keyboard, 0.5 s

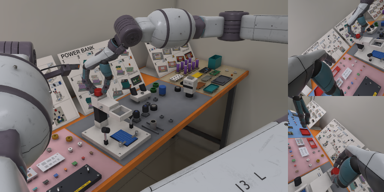R -182 418 849, -3 100 -1, -98 -2 19, 25, tips 22 37 153, 30 82 154, 6 81 155. L -297 384 565, 0 100 0, 48 0 -88, 119, tips 22 14 152, 30 -130 154, 6 -130 154. Base. Camera 608, -1 47 88, 100 2 0

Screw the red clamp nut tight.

R> a4 k1 e49 j1 x14 thumb -1 -10 3 index 1 5 1 middle -1 4 2
